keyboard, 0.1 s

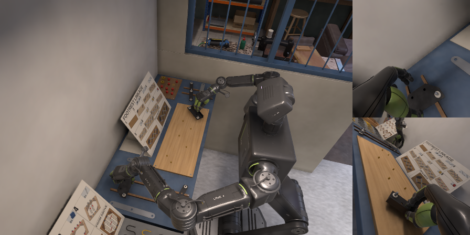R 190 1103 1162, -29 94 -15, -83 -33 -46, 0, tips 15 41 124, 24 54 125, 7 54 126, -10 43 56, -22 41 51. L -208 1091 635, 1 100 0, 97 -1 -26, 67, tips 15 -6 124, 24 -88 125, 6 -88 125, -10 -40 66, -22 -39 60. Base. Camera 1950, 3 71 70, 100 -4 0

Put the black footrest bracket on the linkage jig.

R> a1 f1 s1
